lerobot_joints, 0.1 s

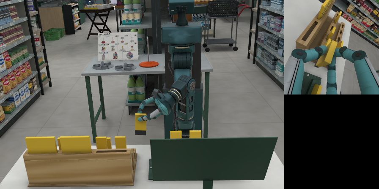R joints -6 31 140 -42 -106 117, 458 -156 1125, 11 -85 -51, -99 -14 1, 7, tips 0 -19 152, 8 4 149, -7 4 149. Torso joints 631. Base. Camera 1604 69 1696, -91 -17 -37, -16 99 -5
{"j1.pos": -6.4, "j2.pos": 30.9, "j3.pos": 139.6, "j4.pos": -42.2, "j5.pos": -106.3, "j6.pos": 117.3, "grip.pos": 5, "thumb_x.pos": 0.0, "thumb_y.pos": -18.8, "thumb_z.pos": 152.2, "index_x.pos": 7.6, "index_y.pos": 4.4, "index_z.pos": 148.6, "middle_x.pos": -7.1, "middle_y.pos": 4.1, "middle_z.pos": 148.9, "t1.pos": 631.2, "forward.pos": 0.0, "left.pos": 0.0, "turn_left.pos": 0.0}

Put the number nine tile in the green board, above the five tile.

{"j1.pos": -15.3, "j2.pos": 30.5, "j3.pos": 133.9, "j4.pos": -49.3, "j5.pos": -103.1, "j6.pos": 123.4, "grip.pos": 0, "thumb_x.pos": 0.0, "thumb_y.pos": 8.1, "thumb_z.pos": 136.3, "index_x.pos": 4.5, "index_y.pos": -9.7, "index_z.pos": 143.4, "middle_x.pos": -2.1, "middle_y.pos": -11.9, "middle_z.pos": 141.8, "t1.pos": 631.2, "forward.pos": -0.1, "left.pos": 0.0, "turn_left.pos": 0.0}
